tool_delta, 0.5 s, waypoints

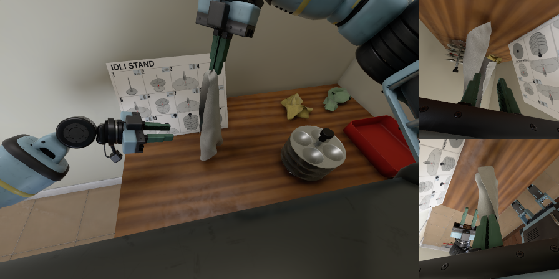R 14 204 355, -20 94 -28, 83 1 -56, 2. L -126 380 309, 84 42 33, -37 0 93, 31. Base. Camera 562, 0 80 60, 100 0 0

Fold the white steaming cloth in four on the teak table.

R500500500501500502498 L500500500500501500500 B500500500
